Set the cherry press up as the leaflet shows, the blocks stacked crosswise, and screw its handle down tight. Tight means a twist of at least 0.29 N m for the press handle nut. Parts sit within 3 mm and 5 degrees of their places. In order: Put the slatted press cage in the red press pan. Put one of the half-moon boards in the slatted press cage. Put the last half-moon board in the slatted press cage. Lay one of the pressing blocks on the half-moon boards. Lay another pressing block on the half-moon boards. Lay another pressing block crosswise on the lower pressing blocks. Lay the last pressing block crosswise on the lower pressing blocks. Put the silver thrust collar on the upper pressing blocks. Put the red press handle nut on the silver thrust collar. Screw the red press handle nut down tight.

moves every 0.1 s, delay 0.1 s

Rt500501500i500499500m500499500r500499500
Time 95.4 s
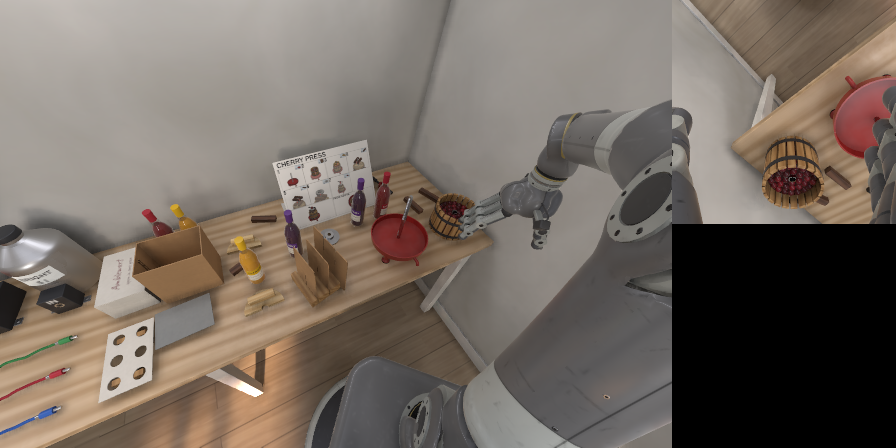C549 R608627349500600500405500533152t500408676i530590678m500590678r470590678e558526270

R502502504500501501500t500509500i500491500m500491500r500491500
R504506511501503502500t500512500i500488500m500488500r500488500
R506509517502507504500t500511499i500489499m500489499r500489499
R508511520503510506500t500508499i500490499m500490499r500490499
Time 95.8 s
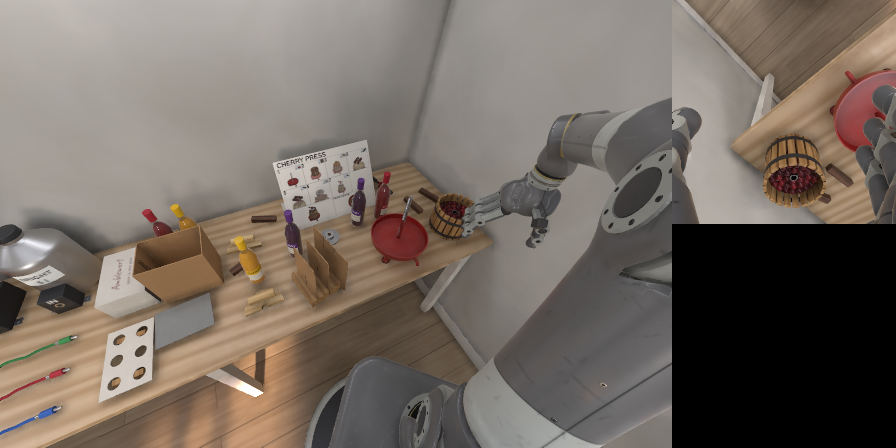C549 R609629354497600501407496538136t500419676i530578678m500578678r470578678e561528275

R509512522504512507500t500507500i500489500m500489500r500489500
R509513524504514508500t500506500i500488500m500488500r500488500
R509514524505514508500t500507500i500488500m500488500r500488500
R509514524506514508500t500507499i500488500m500488500r500488500
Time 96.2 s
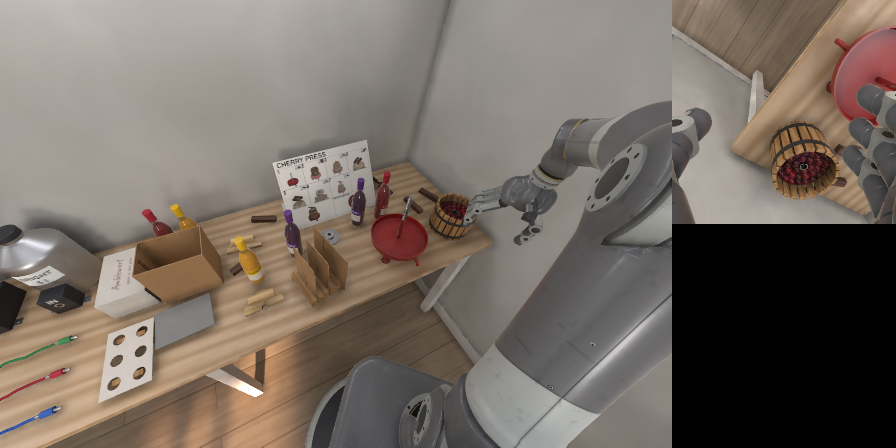C549 R613635364486599508418484555114t500426676i530564678m500564678r470564678e567533284

R510514524507514508500t500508499i500488500m500488500r500488500
R510514525508514507500t500509499i500488500m500488500r500488500
R509514525508515507500t500510500i500488500m500488500r500488500
R508514524508515506500t500510500i500489500m500489500r500489500
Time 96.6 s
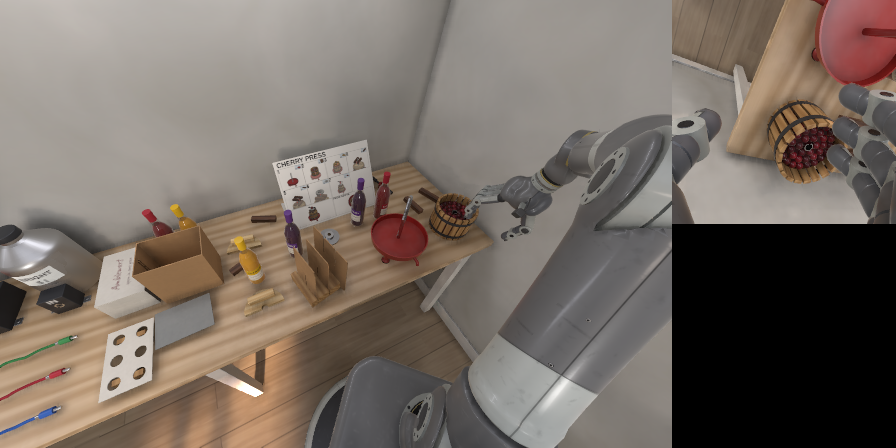C549 R617642377478595523437468570088t500437676i530548678m500548678r470548678e574538290

R509514524508514506500t500511500i500495500m500495500r500495500
R509514524509514506500t500511500i500496500m500496500r500496500
R509515524510515505500t500511500
R508515523510515504500t500501500i500499500m500499500r500499500
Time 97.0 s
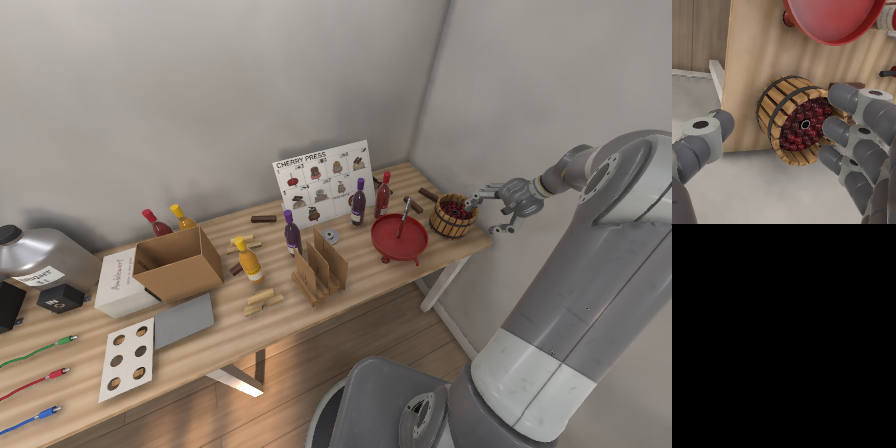C549 R621648386476590538454456577072t500448676i530543678m500543678r470543678e579542293

R507516523509515504500t500505500i500496500m500495500r500495500
R508516523510515503500t500504500i500499500m500499500r500499500
R508516522510514503500t500505500
R506516520509513502500t500501500m500501500r500501500
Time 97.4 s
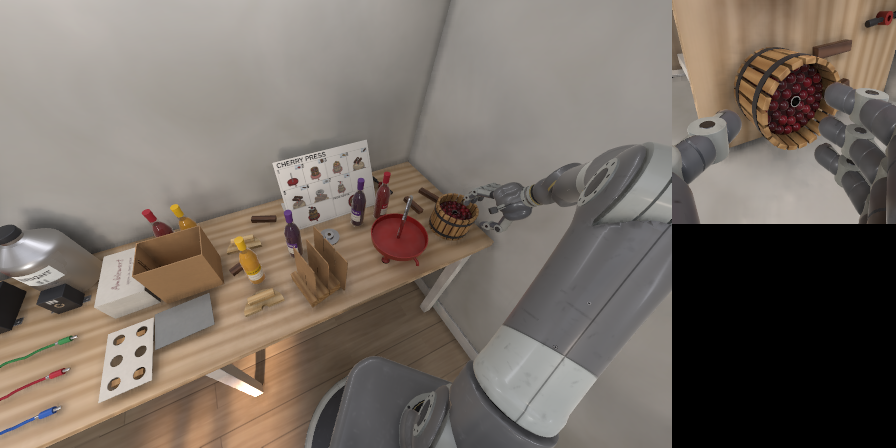C549 R625656398482581555476442578066t500453676i530542678m500542678r470542678e584545296

R506517518508511501500t500506499i500497499m500498499r500498499
R505518516506509501500t500503500i500501500m500501500r500501500e507509507
R505517512504506500500t500502500i500501500
R502514509
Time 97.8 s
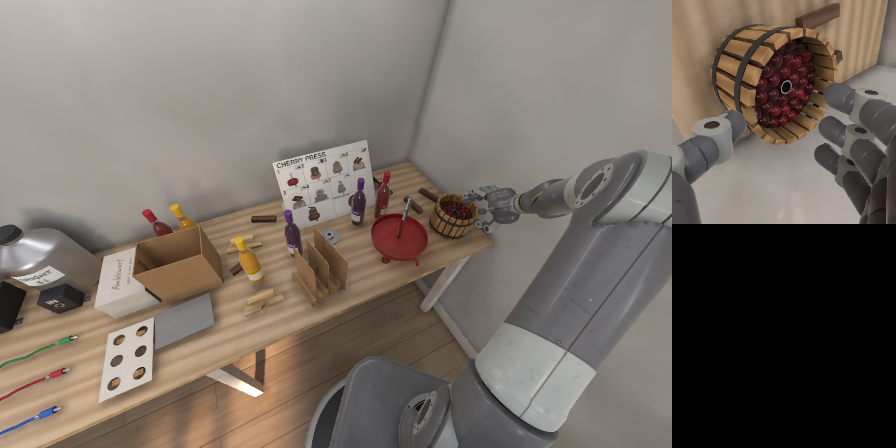C549 R627663405488577563485436576063t500455676i530542678m500542678r470542678e587550299

R501509504
hold
hold
hold
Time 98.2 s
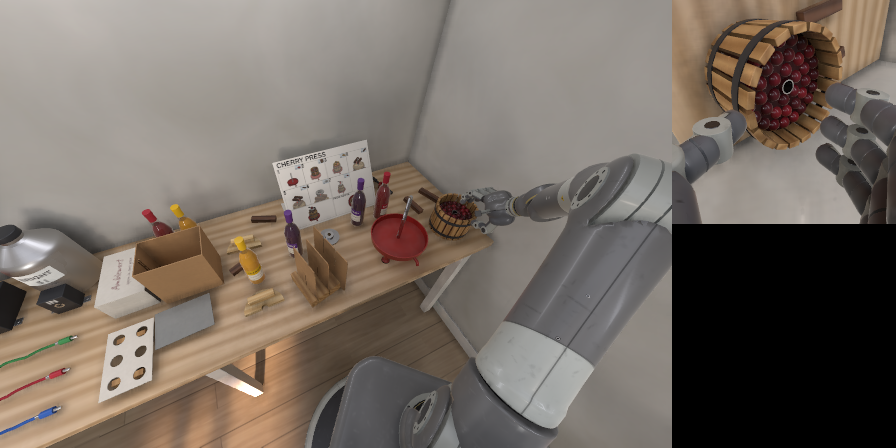C549 R627665405488577563485436575064t500455676i530542678m500542678r470542678e588551300

R500500500
R500501500t500505500i500495500m500495500r500495500
R500505500
R500511500i500495500m500495500r500495500
R500517500t500505500i500495500m500495500r500495500
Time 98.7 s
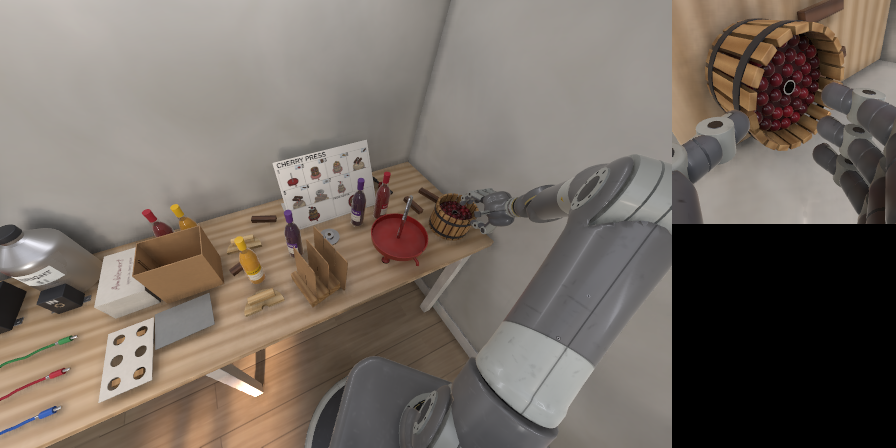C549 R627667405488577563485436575056t500459676i530538678m500538678r470538678e589552300

R499521500t500505500i500495500m500495500r500495500
R499523500t500505500i500495500m500495500r500495500
R500524499t500505500i500495500m500495500r500495500
R500522500t500505500i500495500m500495500r500495500
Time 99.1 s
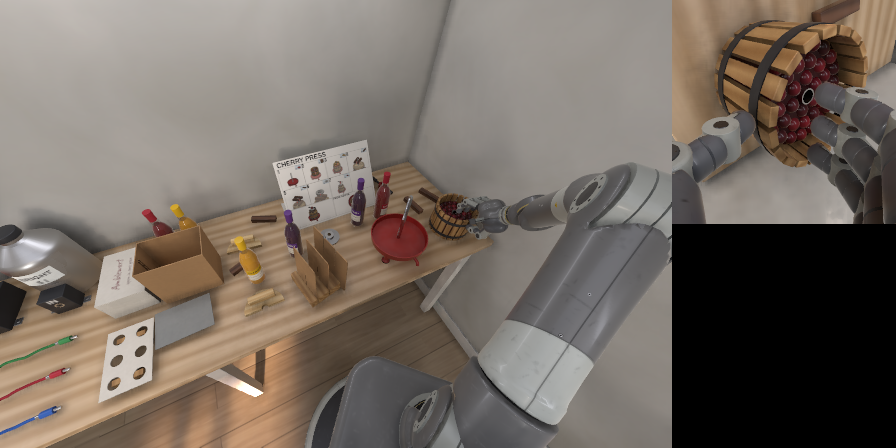C549 R627677405488577563485436575045t500464676i530532678m500532678r470532678e594557302

R500519500t500505500i500495500m500495500r500495500
R500514500t500505500i500495500m500495500r500495500
R500510500t500505500i500495500m500495500r500495500
Rt500505500i500495500m500495500r500495500
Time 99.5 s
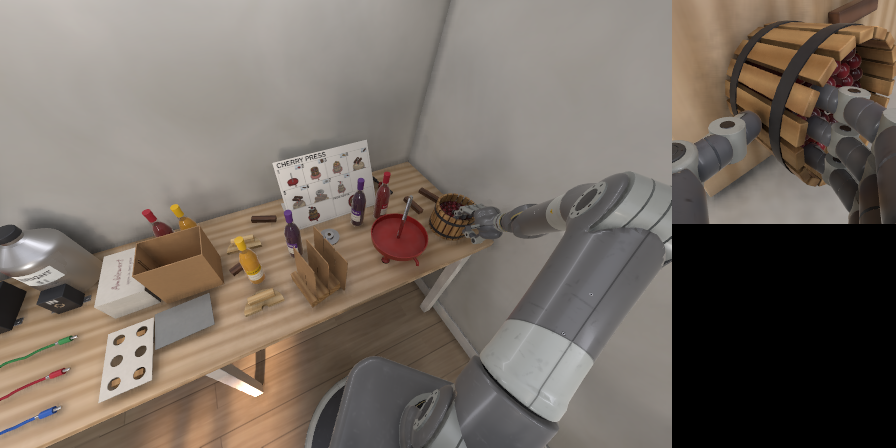C549 R627684406488577563485436575033t500470676i530526678m500526678r470526678e597561303

R500501499t500505500i500495500m500495500r500495500
Rt500499500i500495500m500495500r500495500
Rt500499500i500495500m500495500r500495500
R500500501500500501500i500495500m500495500r500495500
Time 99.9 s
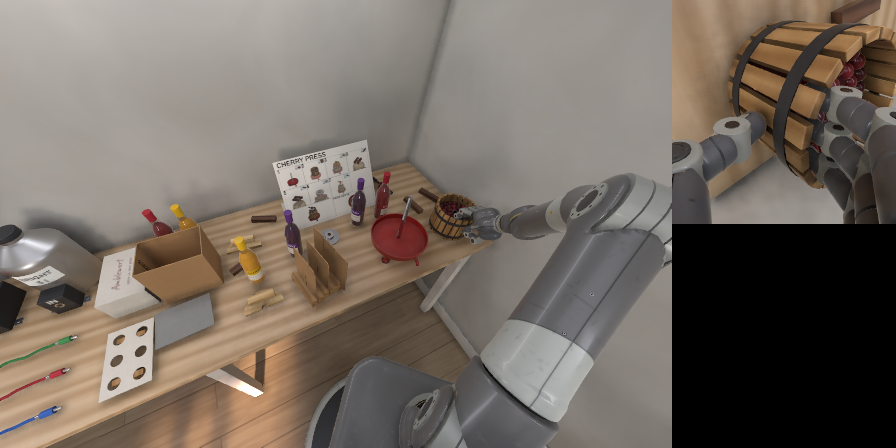C549 R627684405488577563485436575026t500471676i530521678m500521678r470521678e597561303

Ri500501500m500495500r500495500
Rt500501500i500500499m500499500r500499500
Rt500506499i500498499m500498499r500498499
R500502499500500500500
hold
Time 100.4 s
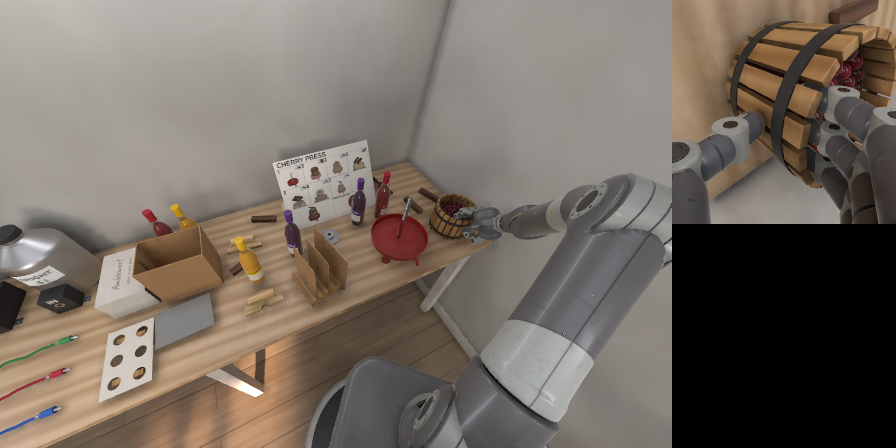C549 R627684406488577563486436575024t500472676i530519677m500519678r470520678e597561303

R500501500t500504499m500497499r500497499
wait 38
Rt500502499m500498499r500498499
Rt500499500i500499500m500499500r500499500
Rt500498500i500502500m500502500r500502500
Rt500497500i500503500m500503500r500503500
Rt500496500i500505500m500505500r500505500
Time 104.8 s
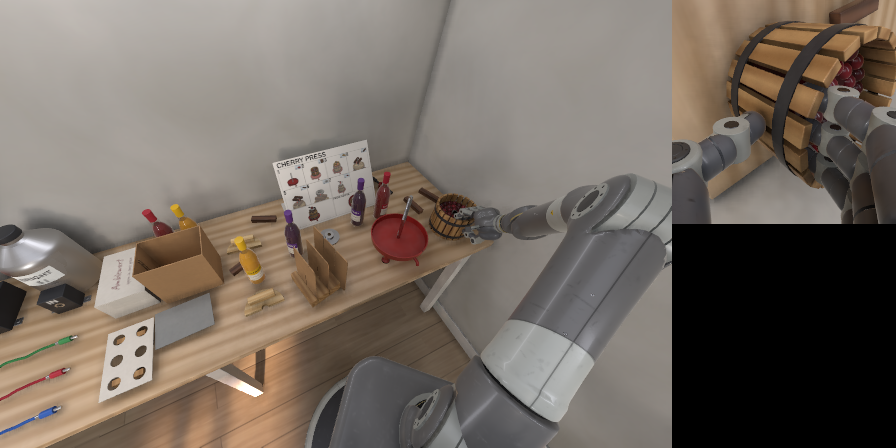C549 R627684405488577563486436575027t500471676i530521678m500521678r470521678e597561303

Rt500493500i500509500m500511500r500510500
Rt500496500i500508500m500509500r500508500
Rt500499500m500506500
Ri500503500
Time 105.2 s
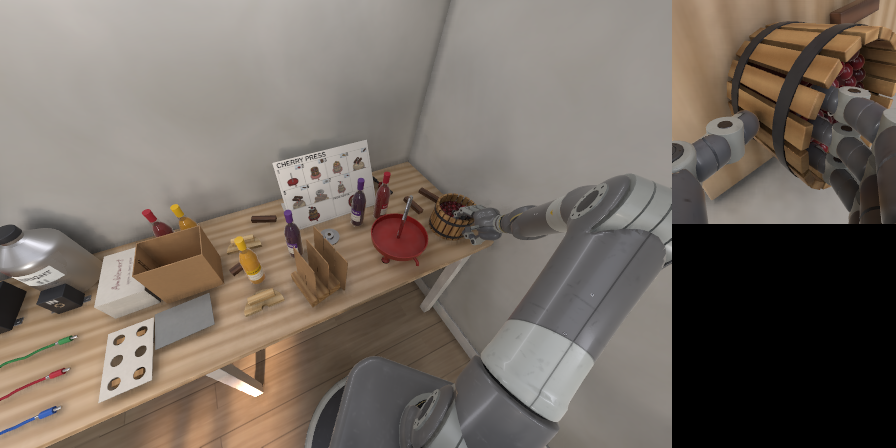C549 R627684405487577563486436575041t500467676i530530678m500531678r470530678e597561303

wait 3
Rt500505500i500495500m500494500r500494500
hold
Rt500505500r500494500
Rt500505500i500495500m500494500r500494500
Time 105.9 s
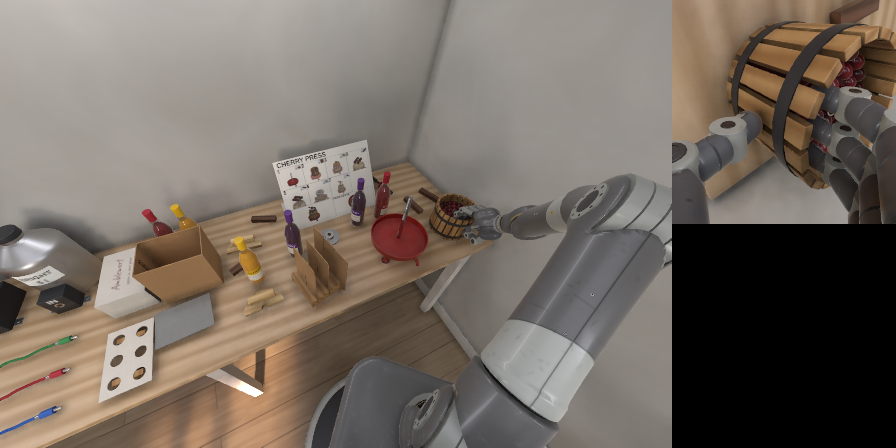C549 R627684405487577563486436575032t500470676i530527678m500526678r470526678e597561303

Rt500501500m500494500r500494500
Rt500499500i500496500m500494500r500494500
Rt500499500i500495500m500494500r500499500
Rm500499500
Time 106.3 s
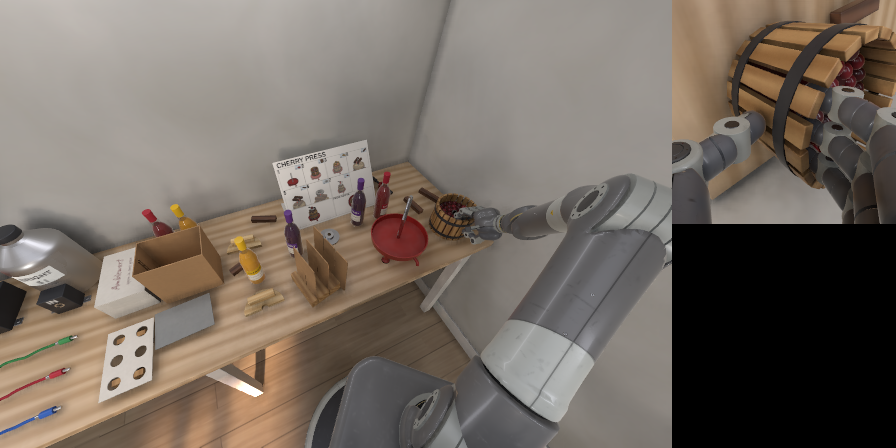C549 R627684405488576563486436575026t500471676i530522678m500520679r470521679e597561303

Ri500495500r500500499
Ri500495500
Rt500504499i500499500m500497499r500497499
Rt500506498i500498499m500496499r500496499
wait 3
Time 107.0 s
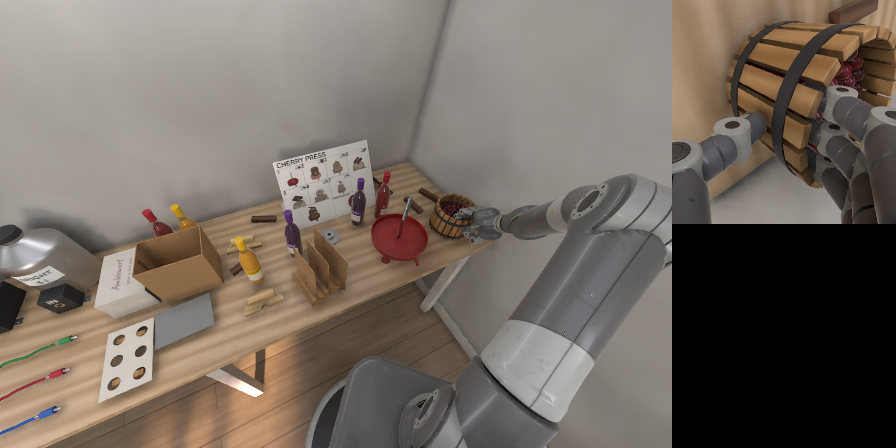C549 R627684405488576563486436575024t500473675i530519678m500519678r470520678e597561303

Rm500496499
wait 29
Rt500501500i500499500m500498500r500498500
Rt500501500i500499500m500499500r500499500
Rt500498500i500502500m500502500r500502500
Rt500497500i500503500m500503500r500503500
Rt500496500i500504500m500504500r500504500
hold
R500499500t500499500i500505500m500505500r500504500
R500499500t500501500i500505500m500505500r500504500
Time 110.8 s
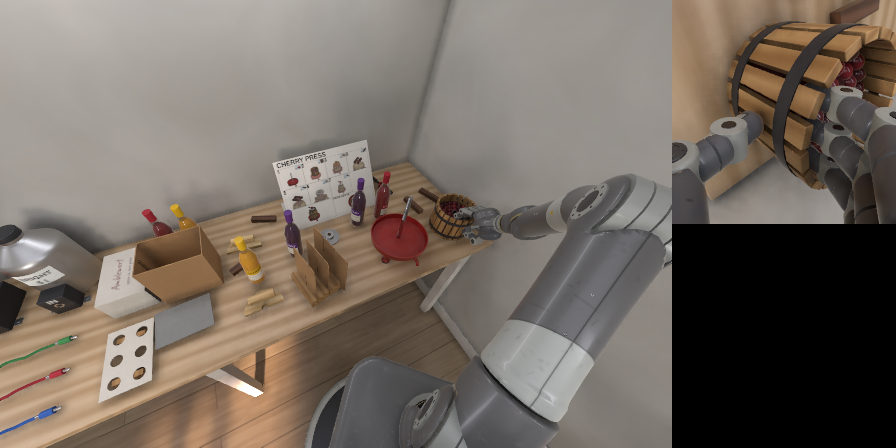C549 R627684405487577563486436575031t500469675i530523678m500523678r470524678e597561303

R500499500
R500499500
R500498500
R500498500
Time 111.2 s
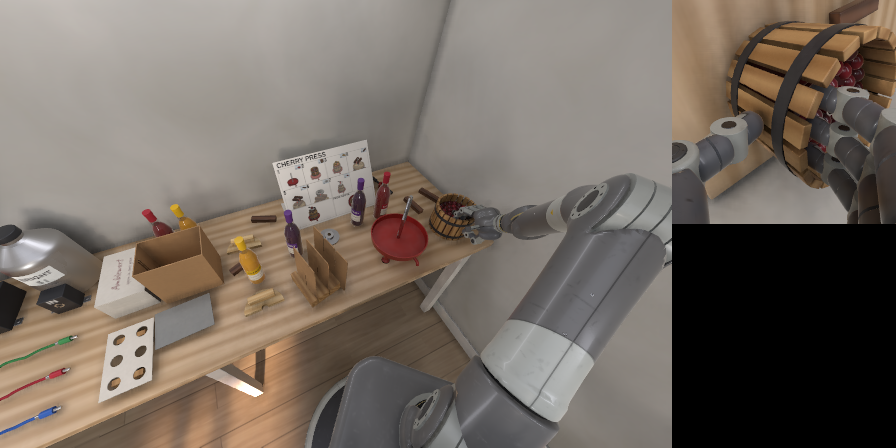C549 R627683405487577563486436575034t500470675i530527678m500527678r470527678e597561303

hold
R500499500
hold
hold
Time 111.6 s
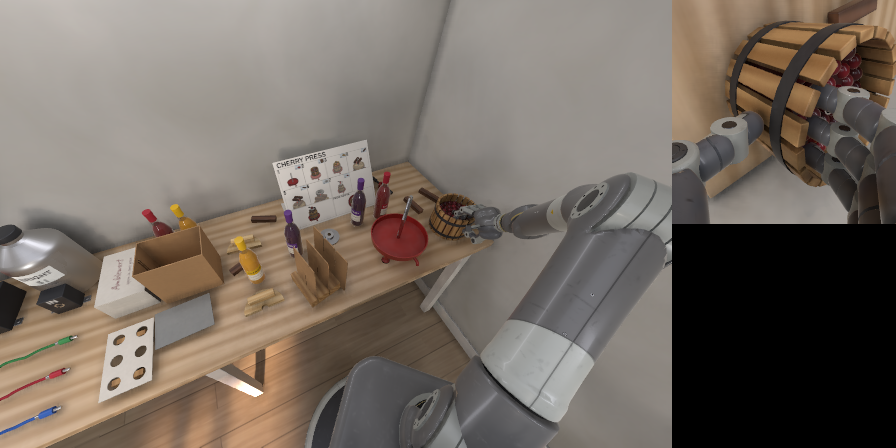C549 R627683405487577563486436575034t500470675i530528678m500528678r470527678e597561303

hold
Rt500504501i500494500m500494500r500494500
hold
Rt500504501i500494500m500494500r500494500
Rt500499500i500494500m500494500r500494500
Ri500494500m500494500r500494500
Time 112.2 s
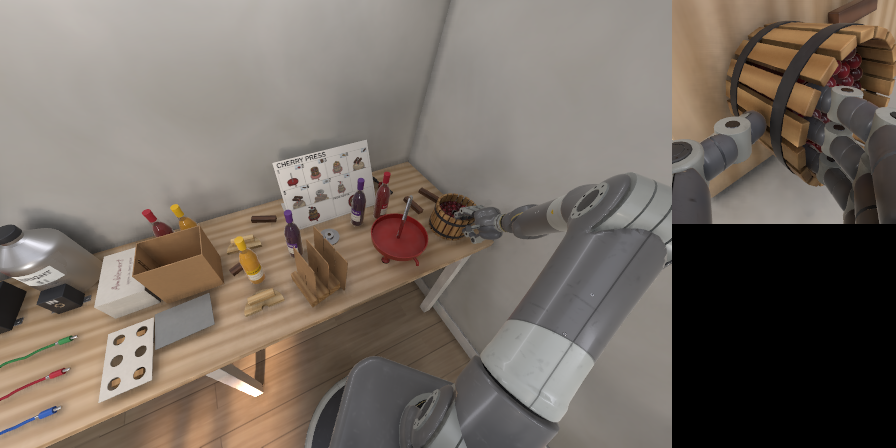C549 R627683405488577563486436575026t500473677i530522678m500522678r470522679e597561303

Ri500494499m500494499r500499499
Ri500497499m500494499r500500499
Ri500500499m500494500
hold
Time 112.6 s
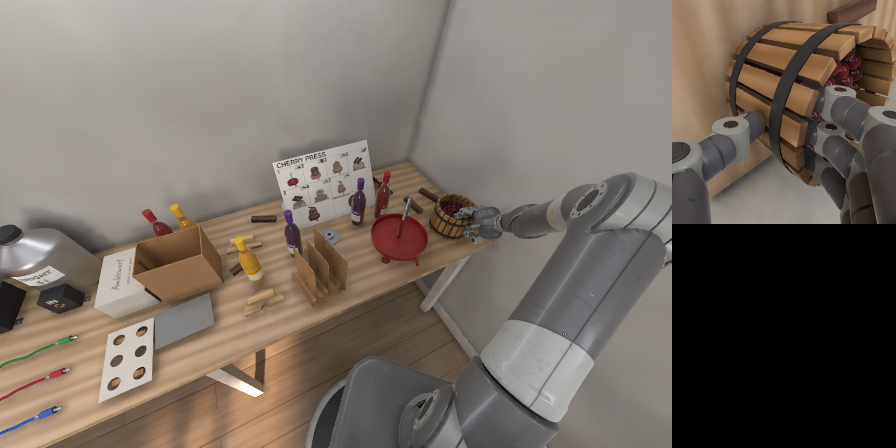C549 R627683406487577563486436575020t500471676i530518678m500515678r470520678e597561303

Rt500504499i500498500m500499500r500498500
Rt500506498i500496499m500499498r500497499
hold
Rt500506499i500496499m500497499r500497499
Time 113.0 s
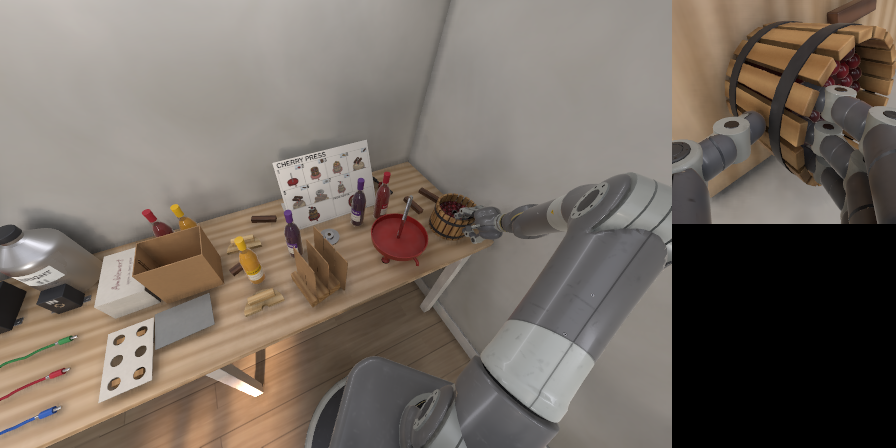C549 R627683405488577563486436575018t500473676i530518678m500514678r470519678e597561303

Rt500506499i500495499r500496499
Rt500507498m500496499
Ri500494498r500495499
Rt500508498
hold
Rt500509497i500493497m500495498r500494498
hold
Rt500510497m500494498
hold
Rt500511496i500492497m500493498r500493497
hold
Rt500513496i500491497r500492497
Rt500513496i500490496m500492497
hold
Rt500514496m500491497r500491497
Rt500515495i500489496
Rm500490496r500490496
Rt500516494i500488495
hold
Rt500518494i500487495m500489496r500489496
hold
R500499500501500500500
R500496500503500500500
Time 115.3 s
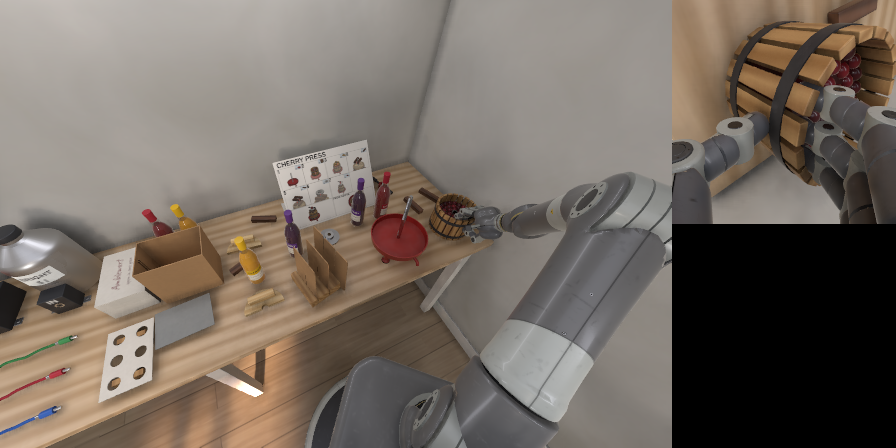C549 R627683405488577563486436575015t500475675i530517678m500514678r470518678e597560303

R500491500506500501500
R500484500508500502500e510495485
R501475500507500501500t500518493m500494498r500488495
R500466500
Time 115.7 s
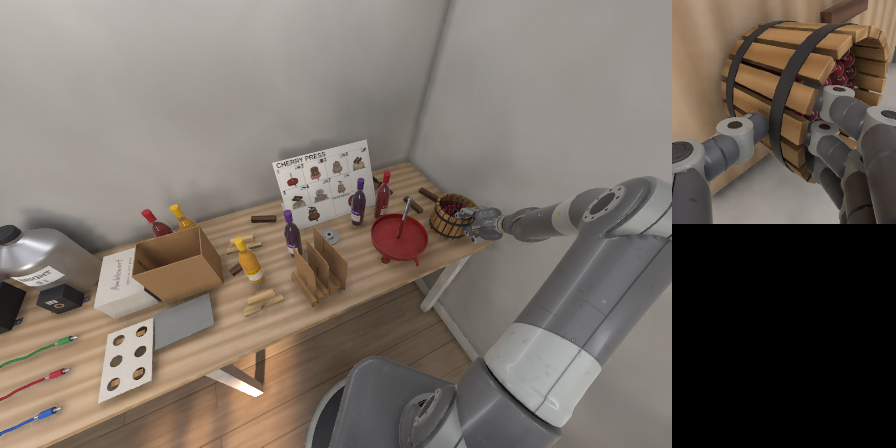C549 R627680405487573567487431572013t500475675i530518679m500511677r470520679e598558299

R499457500504500501500
R500447499i500485493r500486494
R501441498
R500440498
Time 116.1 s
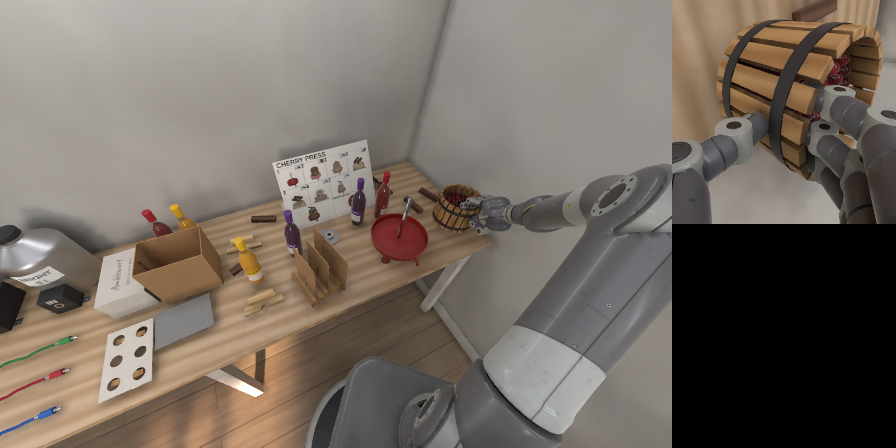C549 R627662405487572568487431571013t500474675i530518679m500511677r470519679e590548294

R496442498
R493443497m500495498
R488444494
R482446491504499501500
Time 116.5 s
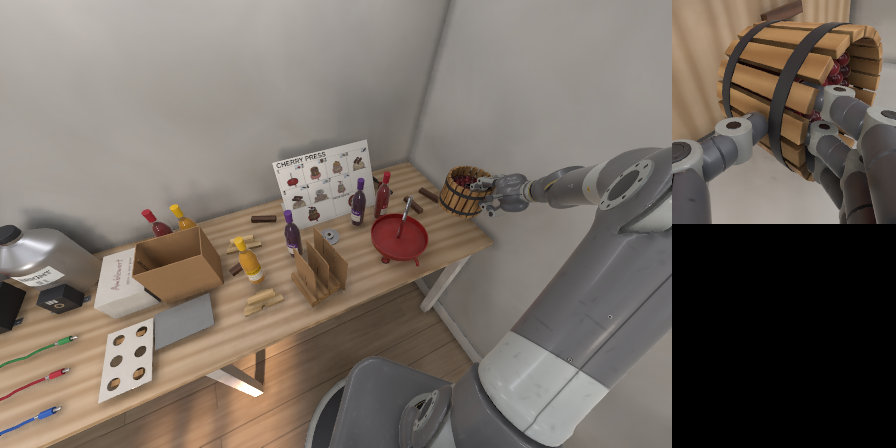C549 R624639404487572568487431571013t500474675i530518679m500510677r470519679e580539287

R475450488504497501500
R470453486504494501500
R466458484504492501500
R463463483504492501500
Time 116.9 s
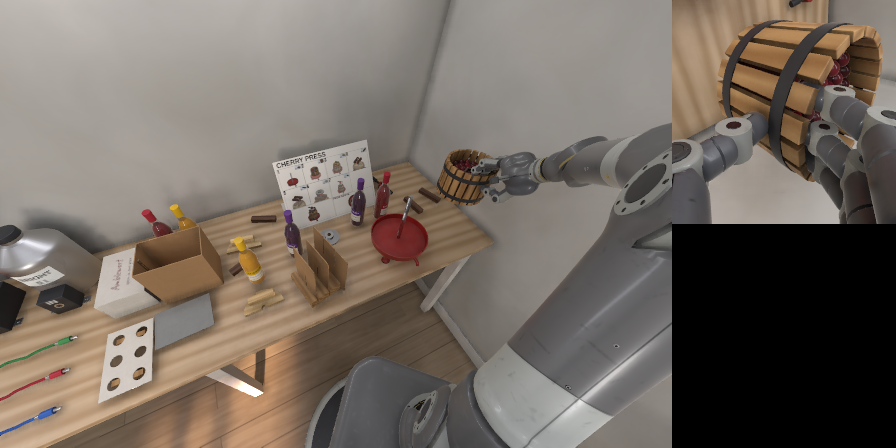C549 R611618398482572567482431570013t500474675i530518679m500510678r470519679e570530277

R460468481504492501500
R457472480504491502500
R455474479504491502500
R455476479504491502500t500518494i500484492m500496498r500486493
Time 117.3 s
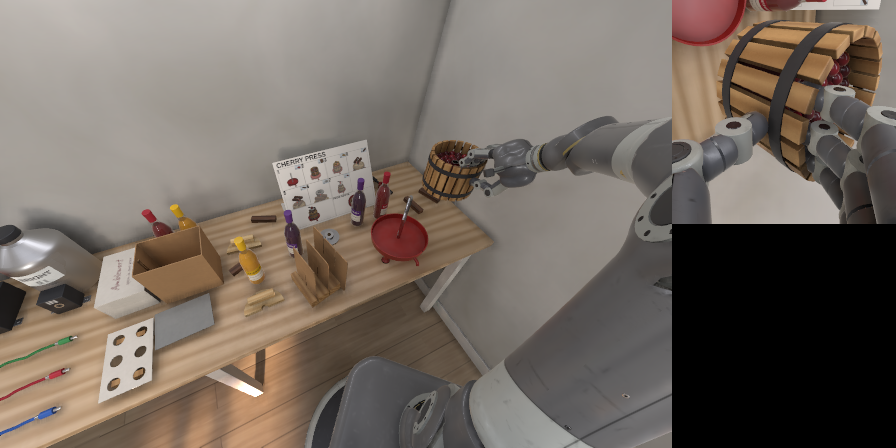C549 R592607389474571565474430566013t500474675i530518679m500510678r470519679e560525265

R457479480504493502500
R460483482503495502500
R467490484
R475499488
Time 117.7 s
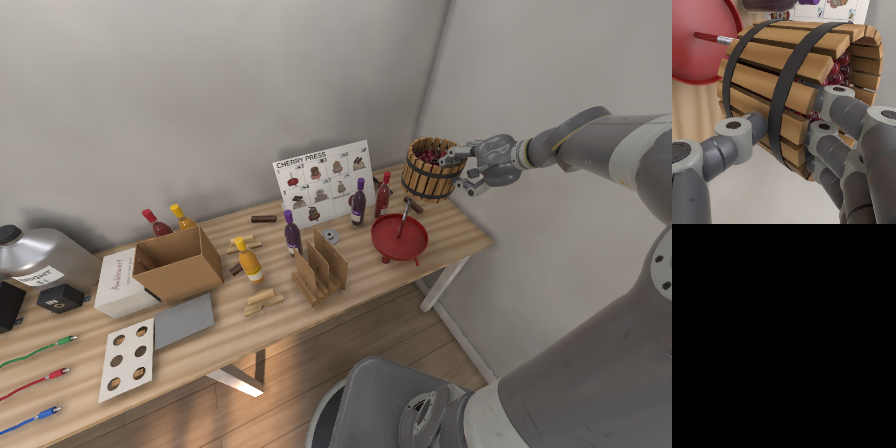C549 R576602383470571563469430564013t500474675i530517679m500510677r470519679e551522255

R485507492
R494511496
R499508498
R501501498
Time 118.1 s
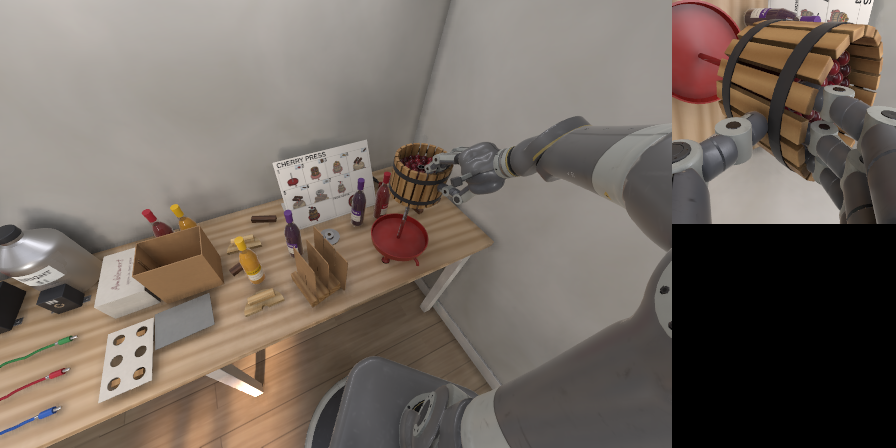C549 R570607380469571563469430564013t500474675i530517679m500510677r470519679e549522254

Rm500497499r500485493
hold
R500496499505500502500
hold
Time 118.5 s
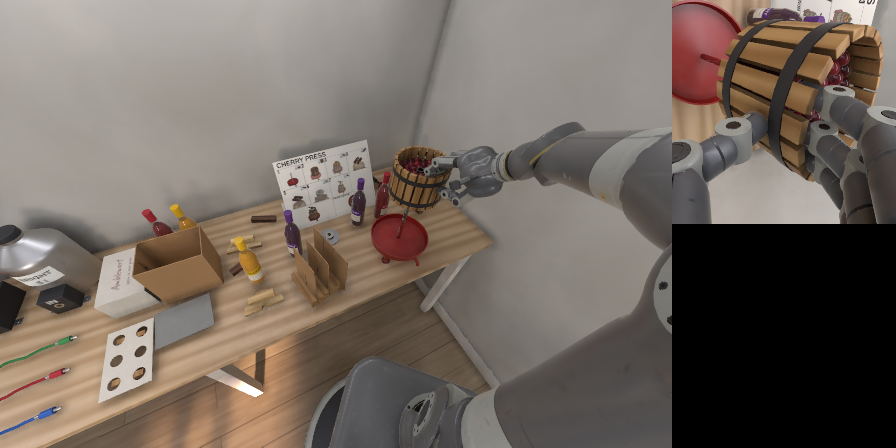C549 R570608380469571563469430564013t500474675i530517679m500510678r470519679e549522254

R500496498505500502500
hold
R501495498504500503500
hold
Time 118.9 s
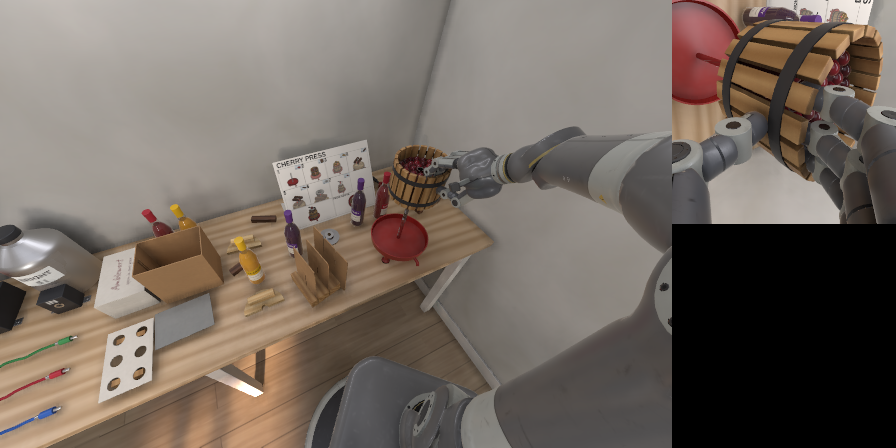C549 R570608380469570565469428562013t500474675i530517679m500510678r470519679e549522254

hold
R499497498
R499499498
R499501499
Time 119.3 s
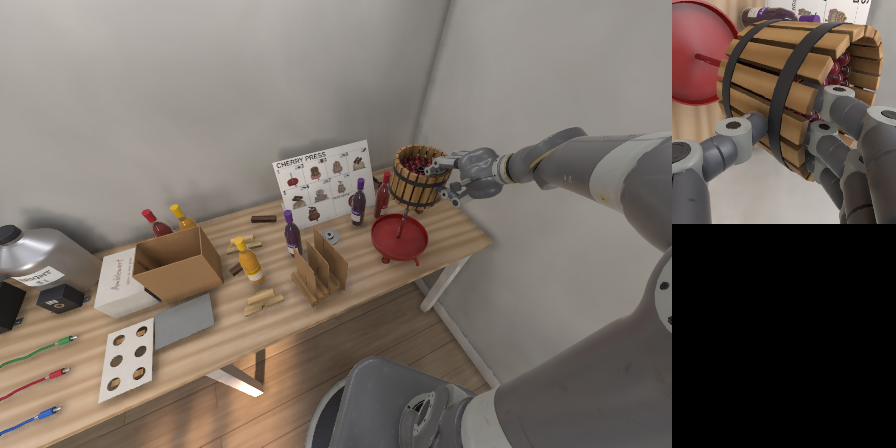C549 R570608380468569565470428562013t500474675i530517679m500510678r470519679e550522254

R499501499504500501500
R499500498t500517495m500498499
R499500498
R499501498
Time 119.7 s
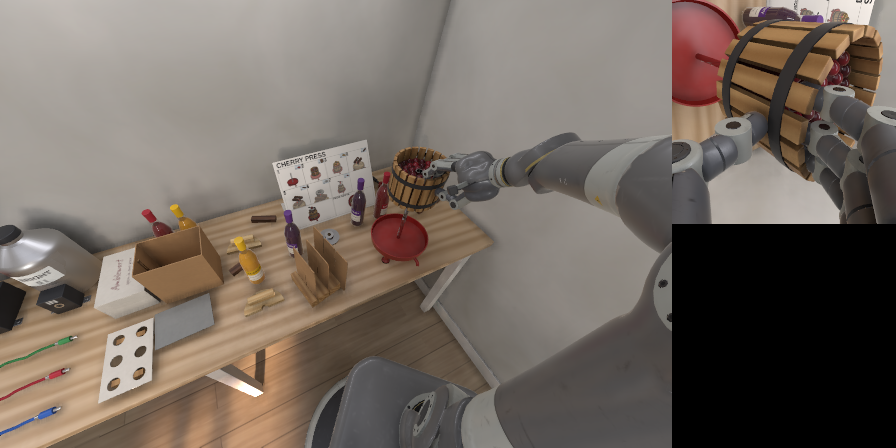C549 R570610380469569565469428562013t500474675i530517679m500510678r470519679e550522255

R500501498
R500501498
R500500498
R500501498
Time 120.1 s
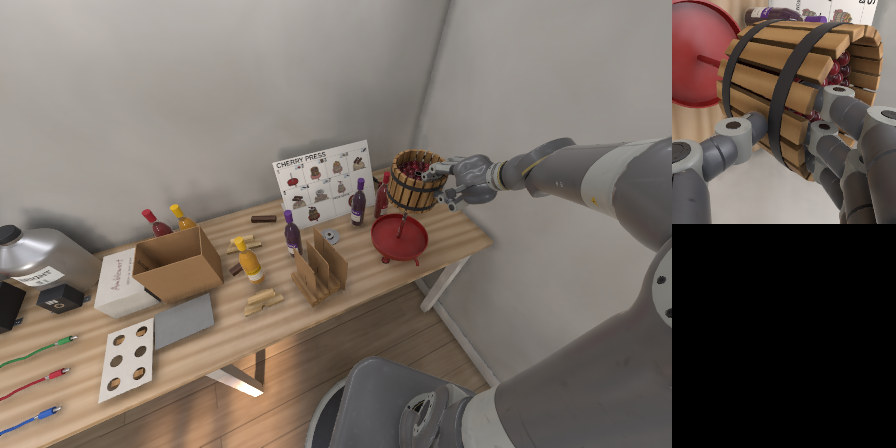C549 R570613380469569565469428562013t500474675i530517679m500510678r470519679e550523256

R500500499i500484492r500484492
R500499498
hold
hold
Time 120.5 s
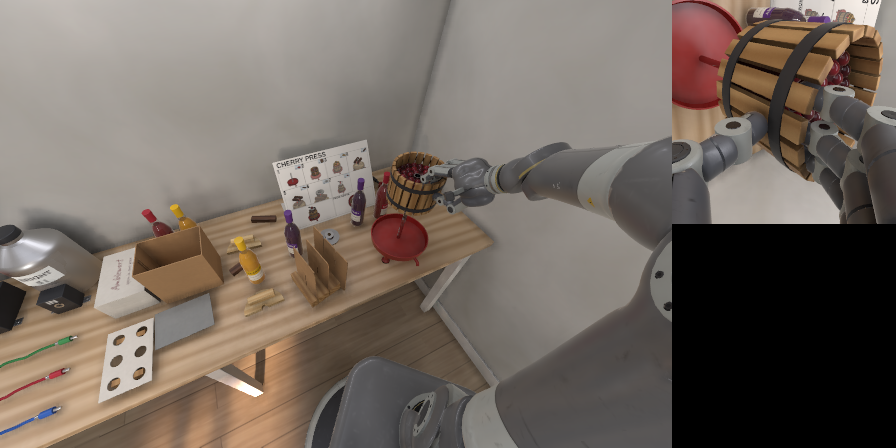C549 R570615380469569565469428562013t500474675i530517679m500510678r470519678e551523256

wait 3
R500495498
hold
R500495498
hold
hold
R500505498
R500516498i500483492m500499500r500484492
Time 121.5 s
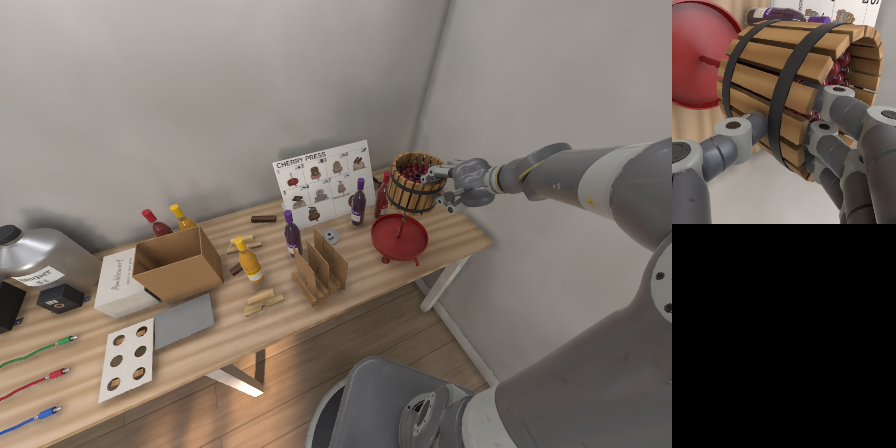C549 R570615380469569565469428562013t500474675i530517679m500510678r470518678e551523257

R500528499
R500533499
R500536498
R500537498
